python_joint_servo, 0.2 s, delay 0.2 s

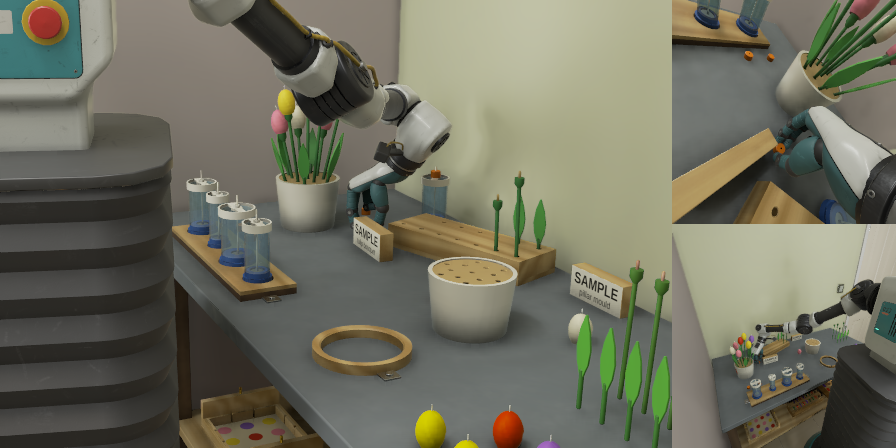R joints 36 39 37 68 -72 -82, 468 -513 15, 0 0 -100, 74 67 0, 11, tips 15 33 124, 24 59 126, 7 59 125, -10 40 60, -21 40 55. Torso joints 443. Base. Camera -1165 -150 523, 94 -18 -29, -18 -98 1
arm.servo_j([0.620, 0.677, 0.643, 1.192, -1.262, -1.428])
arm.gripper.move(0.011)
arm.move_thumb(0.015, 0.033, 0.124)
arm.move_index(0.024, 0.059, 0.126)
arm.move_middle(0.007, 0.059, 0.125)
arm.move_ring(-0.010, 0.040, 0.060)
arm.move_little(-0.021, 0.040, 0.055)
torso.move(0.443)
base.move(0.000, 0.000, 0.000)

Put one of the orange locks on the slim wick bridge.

arm.servo_j([0.567, 0.699, 0.747, 1.213, -1.276, -1.356])
arm.gripper.move(0.000)
arm.move_thumb(0.016, 0.041, 0.122)
arm.move_index(0.023, 0.055, 0.124)
arm.move_middle(0.006, 0.056, 0.124)
arm.move_ring(-0.011, 0.041, 0.058)
arm.move_little(-0.021, 0.041, 0.052)
